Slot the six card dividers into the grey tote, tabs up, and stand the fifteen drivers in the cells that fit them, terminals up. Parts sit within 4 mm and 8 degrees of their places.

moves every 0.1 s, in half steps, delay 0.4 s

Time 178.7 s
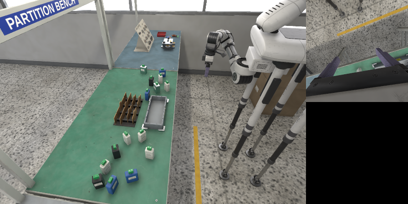C540 R586651513500600499472499404110e634620585

hold
R500496500
R500484500e500484500
R500468500e500466500
R500454500e500452500
R500444500e500450498
R500446500e498452498
R500450500e498454498
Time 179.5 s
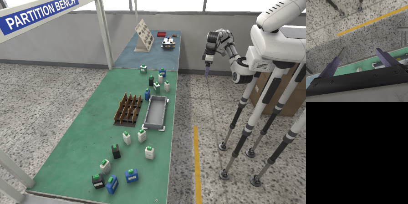C540 R586648513500600499472499404110e634616585

R500456500e500456500
R500456500e500456500
R500456500e500456500
R500458500e500456500
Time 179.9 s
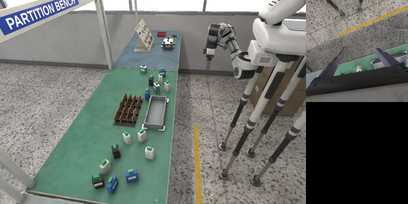C540 R586637513500600499472499404110e634607584

R500462500e500458500
R500470500e502462502
R500484500e500478502
hold
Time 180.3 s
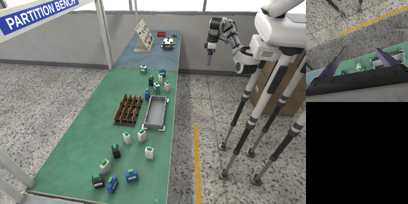C540 R586628513500600499472499404110e634598584

hold
hold
hold
hold
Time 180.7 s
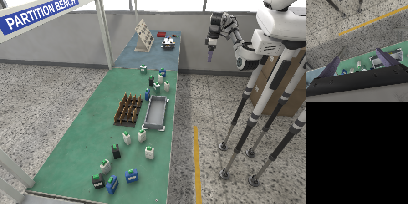C540 R586624513500600499472499404110e634593585

B506502500
B518506499
B533510498
B545514498
B554517498
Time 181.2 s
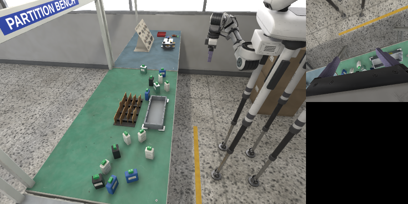C540 R586624513500600499472499404110e634593585

B560519498
B563520497
B561519497
B555517497
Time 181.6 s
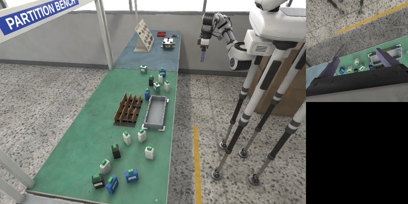C540 R569624513500600499471499404110e617593585

B546515498
B534511499
B520507499
hold
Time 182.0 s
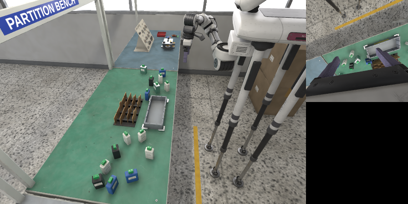C540 R543625513500600499471500404110e592593585

hold
hold
hold
hold
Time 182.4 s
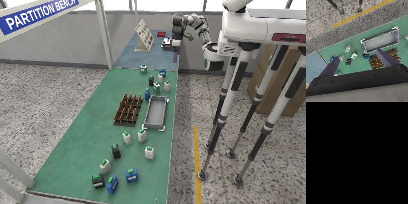C540 R532625513500600499470500404110e582593585

hold
hold
R479510494500506500460
R456520485500514500460
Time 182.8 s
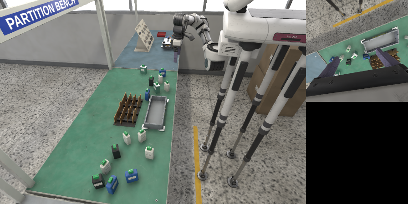C540 R533624513500600499470499404110e583593585

R431530475500524500460
R412538469500534500500e421492478
R394546465500546502460e399508475
R381554460500554502460e386518468
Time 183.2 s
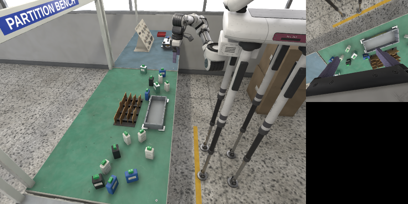C540 R529626512500600499466500406110e580591584

R375554457500562502460e384530464
R375554455500566502467e389528456
R375556455500568502500e398528449
R375556457500568504500e402536444
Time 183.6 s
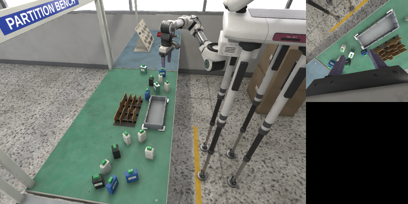C540 R509635505501600500440500420057e561591578

R375556457500568504500e409536439
R375556457500566502500
R375554457500564502500
R379552459500558502500
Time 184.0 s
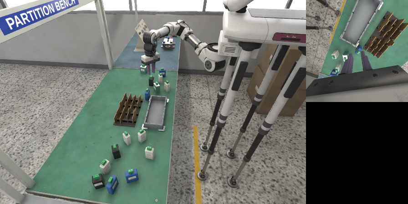C540 R484646496501600500411501455024e539597567

R391550463500546504500
R408546468500536504500
R431538477500524504500
R454532485498514502500
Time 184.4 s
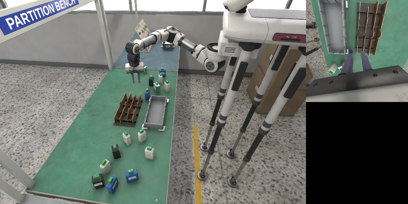C540 R459657488501600500400501498024e522602552

R477518492
R492508497
hold
hold
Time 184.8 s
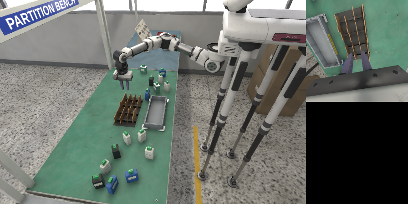C540 R445665483500600500401500516024e514608541

R500518500
R500540498
R498564498
R498576498
R498586498
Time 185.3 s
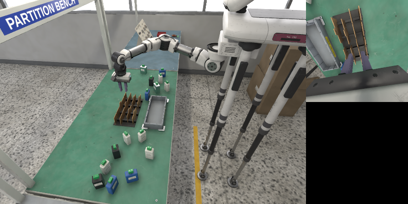C540 R444667483500600500401500517024e514609541

R500586498
R500578500
R500564500
R500544500
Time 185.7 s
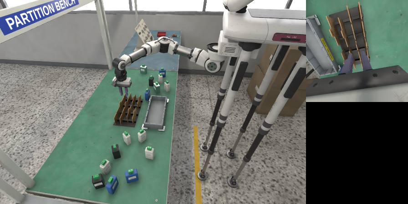C540 R443680482500600500401500517024e512616541

R500528500500498500476
R500516500
R500506500500500500500
hold
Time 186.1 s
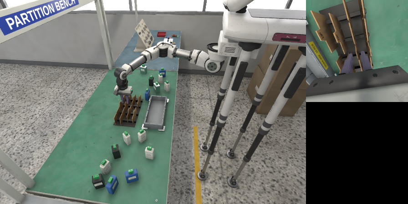C540 R443696482500600500401500517024e511623541

hold
hold
R500496500
R500476500
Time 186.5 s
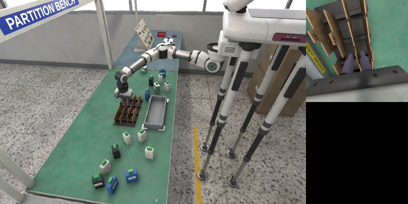C540 R443698482500600500401500517003e511624540

R500452500
R500422500
R506404499
R539400492
